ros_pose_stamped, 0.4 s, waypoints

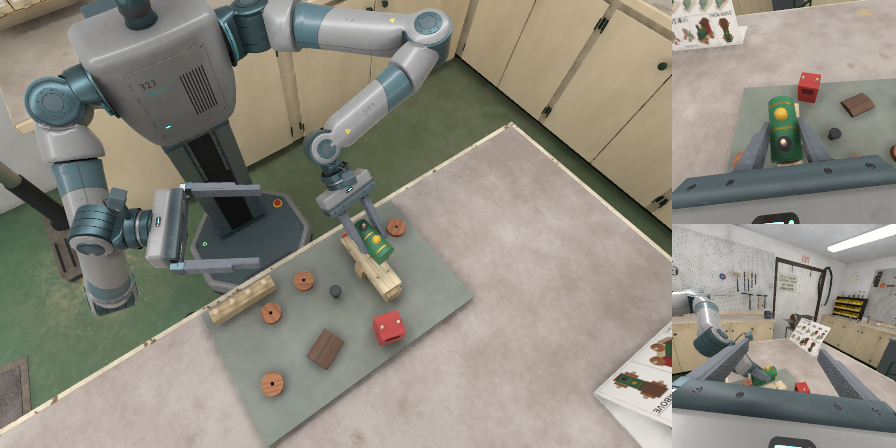R 590 -27 417, 48 87 -11, 87 -49 -5, 128. L 644 206 168, 67 8 -74, 11 -99 0, 49. Base. Camera 937 -65 1008, -40 24 -88, 55 83 -3
right_pose: {position: {x: 0.5901, y: -0.0268, z: 0.4175}, orientation: {x: -0.650, y: -0.362, z: -0.567, w: 0.354}}
right_gripper: {position: 0.1280}
left_pose: {position: {x: 0.6443, y: 0.2057, z: 0.1683}, orientation: {x: -0.930, y: -0.054, z: -0.363, w: 0.021}}
left_gripper: {position: 0.0489}
base: {forward: 0.0000, left: 0.0000, turn_left: 0.000}

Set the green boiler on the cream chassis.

right_pose: {position: {x: 0.5906, y: -0.0265, z: 0.4172}, orientation: {x: -0.650, y: -0.361, z: -0.567, w: 0.353}}
left_pose: {position: {x: 0.6154, y: 0.2022, z: 0.1427}, orientation: {x: -0.933, y: -0.004, z: -0.360, w: -0.004}}
left_gripper: {position: 0.0392}
